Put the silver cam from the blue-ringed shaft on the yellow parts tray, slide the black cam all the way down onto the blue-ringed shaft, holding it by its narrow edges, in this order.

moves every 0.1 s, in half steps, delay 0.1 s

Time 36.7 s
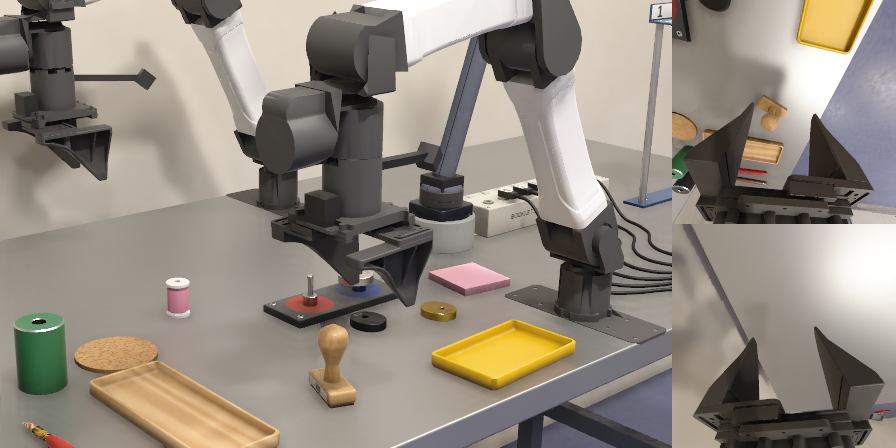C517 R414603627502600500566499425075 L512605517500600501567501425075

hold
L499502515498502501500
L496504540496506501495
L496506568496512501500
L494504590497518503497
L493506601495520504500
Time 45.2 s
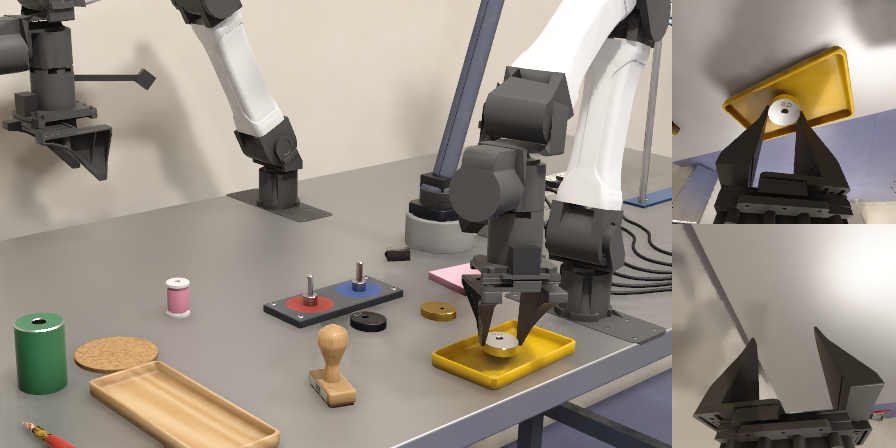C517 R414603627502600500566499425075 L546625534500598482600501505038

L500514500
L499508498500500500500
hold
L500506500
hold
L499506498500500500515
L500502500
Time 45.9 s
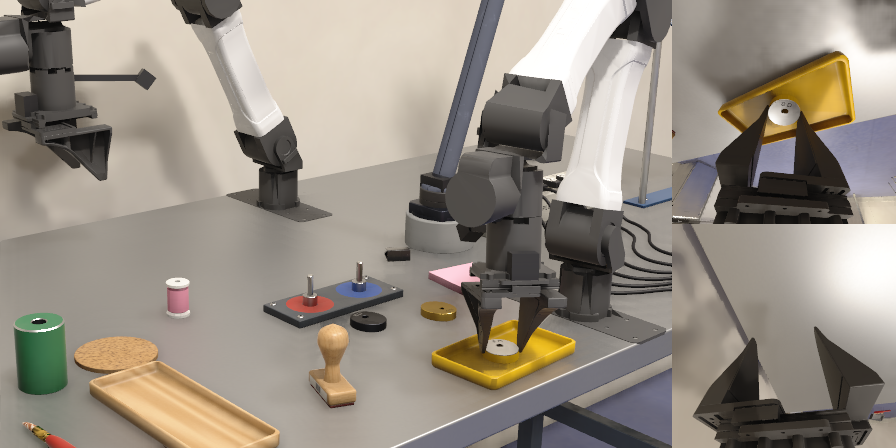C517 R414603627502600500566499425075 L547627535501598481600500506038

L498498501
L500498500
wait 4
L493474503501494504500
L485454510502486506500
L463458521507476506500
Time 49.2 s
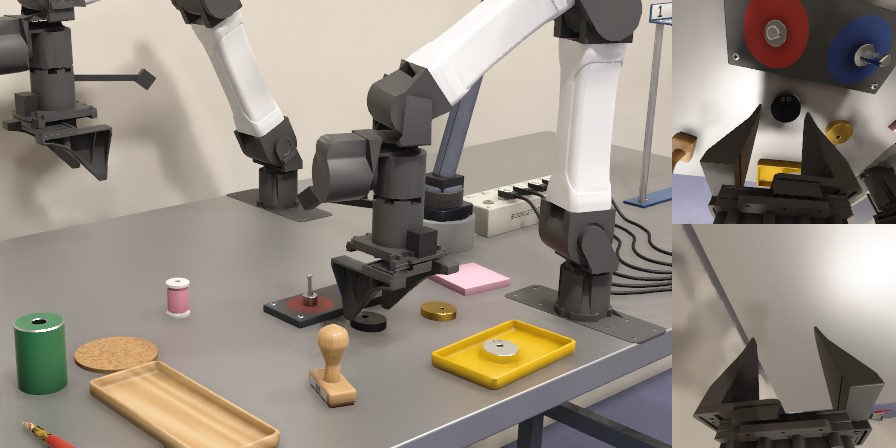C517 R414603627502600500566499425075 L510626558497600499578503563056

hold
L506512498
hold
L506510498499500498460
L506508498499500498460
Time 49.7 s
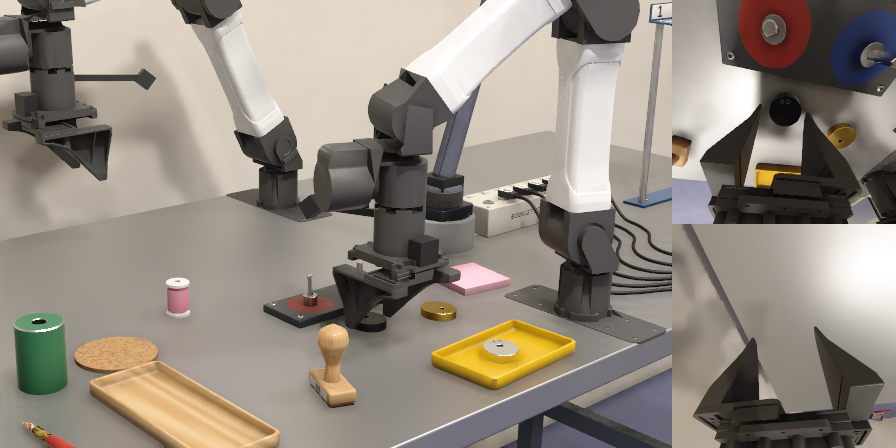C517 R414603627502600500566499425075 L510628558498600499578503563056

L506508498499500498460
L503508497499500498490
L503508497499500498490
L503508497499502498490
hold
L503508497499500498500
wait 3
L502484495498514501500
L500462496497526503500
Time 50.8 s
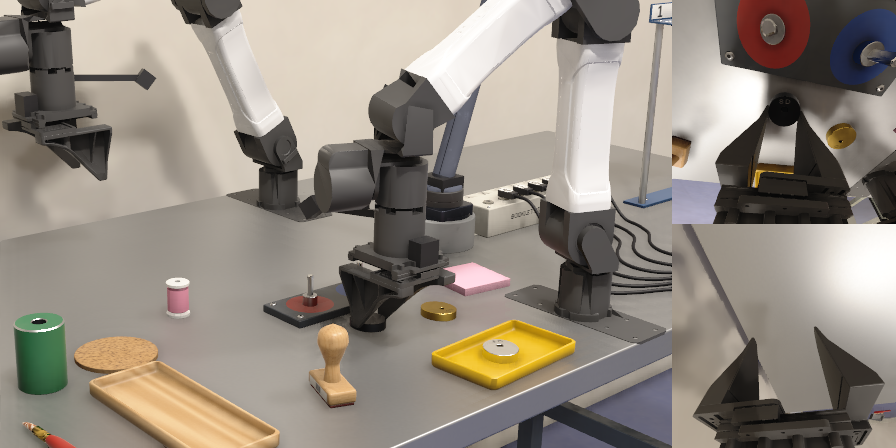C517 R414603627502600500566499425075 L510628558497600499578503562039

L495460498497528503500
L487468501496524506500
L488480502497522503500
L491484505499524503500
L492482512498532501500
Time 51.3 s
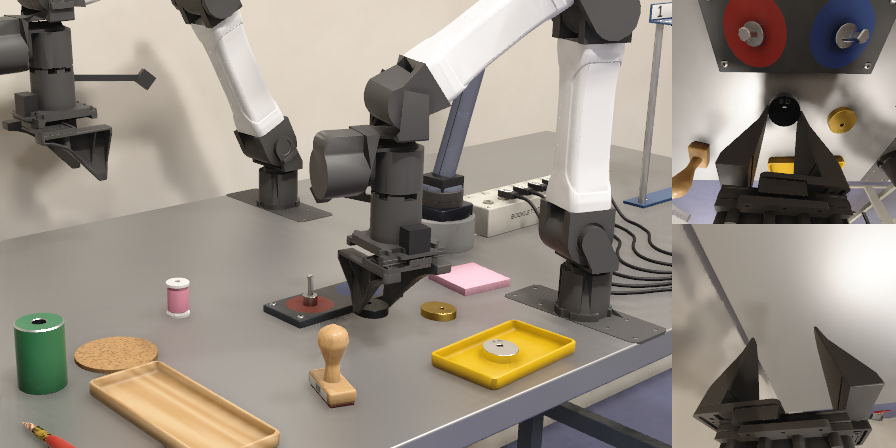C517 R414603627502600500566499425075 L511624559498600499589502545039

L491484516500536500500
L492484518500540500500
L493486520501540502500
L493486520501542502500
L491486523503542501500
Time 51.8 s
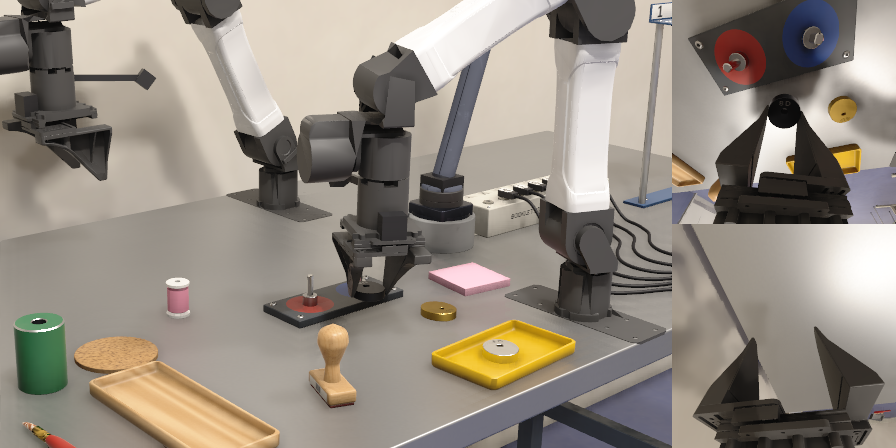C517 R414603627502600500566499425075 L510621562497600499599503517039

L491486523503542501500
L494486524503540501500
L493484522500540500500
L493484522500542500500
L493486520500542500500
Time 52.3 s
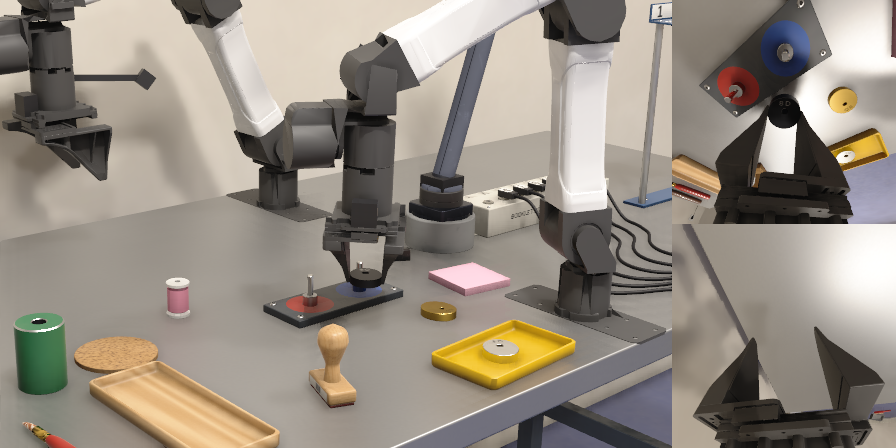C517 R414603627502600500566499425075 L509618567496600500598503483039

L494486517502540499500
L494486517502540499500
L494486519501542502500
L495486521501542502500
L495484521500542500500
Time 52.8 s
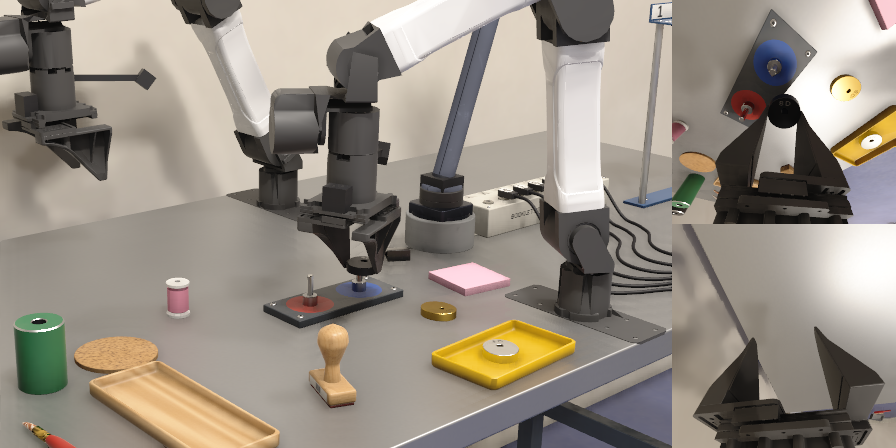C517 R414603627502600500566499425075 L508616571496600500587504452039

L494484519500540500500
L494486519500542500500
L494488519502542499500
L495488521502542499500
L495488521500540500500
